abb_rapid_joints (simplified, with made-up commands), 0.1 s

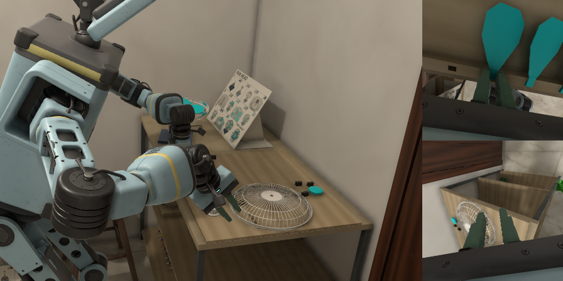R joints 83 75 -72 130 55 -56 127, 476 -291 173, 56 22 -80, -72 -33 -60, 23. L joints 63 52 -61 121 59 -94 70, 382 242 43, 0 0 -100, 16 -99 0, 11. Torso joints 438. Base. Camera 262 -1235 754, 14 92 -37, 99 -13 7
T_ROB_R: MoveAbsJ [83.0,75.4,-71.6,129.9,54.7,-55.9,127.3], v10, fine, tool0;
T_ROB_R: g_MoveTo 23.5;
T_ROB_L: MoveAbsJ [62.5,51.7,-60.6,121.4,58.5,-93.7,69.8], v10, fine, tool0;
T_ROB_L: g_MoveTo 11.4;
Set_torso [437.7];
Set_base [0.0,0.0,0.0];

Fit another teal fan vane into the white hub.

T_ROB_R: MoveAbsJ [83.1,75.3,-71.6,129.9,54.8,-56.0,127.3], v10, fine, tool0;
T_ROB_L: MoveAbsJ [62.4,51.5,-60.9,121.1,58.1,-93.6,69.8], v20, fine, tool0;
T_ROB_L: g_MoveTo 0.0;
Set_base [0.0,-0.2,0.0];
